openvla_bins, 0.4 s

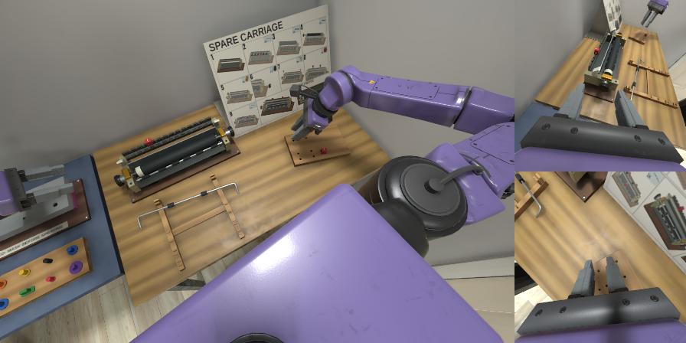R 124 -122 717, -39 38 84, 9 -89 45, 24. L -497 20 585, 67 -26 69, 63 69 -35, 56. Base. Head -36 63. Camera 1499, 0 -46 -89

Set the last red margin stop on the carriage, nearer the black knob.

190 141 139 128 115 105 66 128 128 128 128 128 128 152 128 128 128 128 128
